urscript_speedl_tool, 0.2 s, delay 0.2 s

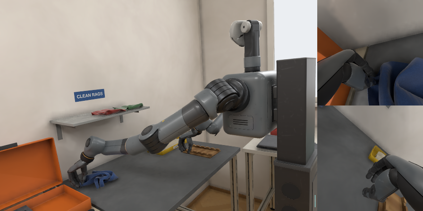R 125 447 1242, -7 99 7, -77 -10 63, 24, tips 17 26 124, 25 67 124, 6 67 124, -14 67 121. L -427 486 1003, 1 100 0, 100 -1 -3, 0, tips 17 -38 124, 24 -53 125, 6 -50 125, -13 -48 121. Base. Camera 502, -1 13 99, 100 8 0

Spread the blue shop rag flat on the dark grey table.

speedl(in_tool([0.000, 0.000, 0.000, 0.00, 0.00, 0.00]), a=5) # right
rq_move(190) # right
set_thumb([0.000, 0.000, 0.000]) # right
set_index([0.000, 0.000, 0.000]) # right
set_middle([0.000, 0.000, 0.000]) # right
set_ring([0.000, 0.000, 0.000]) # right
speedl(in_tool([0.000, 0.000, 0.000, 0.00, 0.00, 0.00]), a=5) # left
rq_move(255) # left
set_thumb([0.000, 0.000, 0.000]) # left
set_index([0.000, 0.000, 0.000]) # left
set_middle([0.000, 0.000, 0.000]) # left
set_ring([0.000, 0.000, 0.000]) # left
set_base([0.000, 0.000, 0.00])
